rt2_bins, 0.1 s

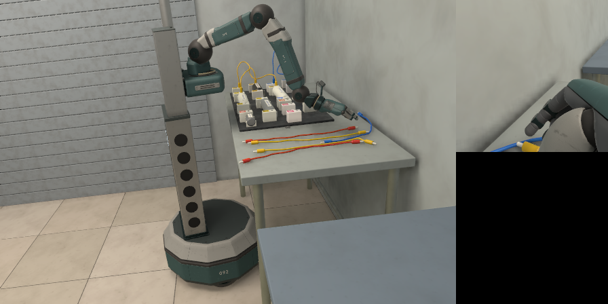R 611 -401 870, 79 4 -61, 10 -99 7, 14, tips 15 26 124, 15 67 125, 7 43 74. Base. Camera -169 -1700 1371, 16 91 -39, 97 -22 -10

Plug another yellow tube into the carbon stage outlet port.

0 129 124 122 130 127 126 217 128 128 128 128 128 128 128 128 128 128 128 128
